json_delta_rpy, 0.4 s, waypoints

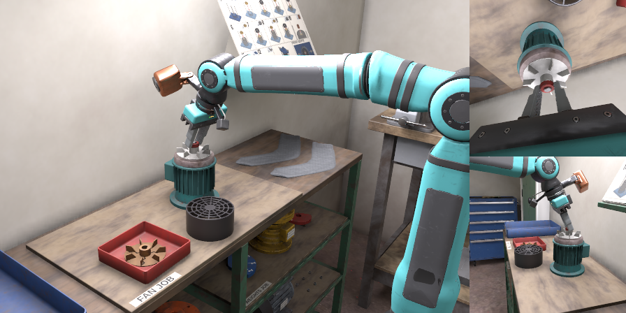R 677 4 187, 43 -7 -90, 18 98 0, 25. Camera -101 936 654, 52 -76 -39, -82 -58 2

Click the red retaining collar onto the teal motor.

{"arm": {"position": {"x": -1.1, "y": 0.1, "z": 2.7}, "rotation": {"roll": -0.1, "pitch": 0.6, "yaw": 0.1}, "grip": 0.36}}
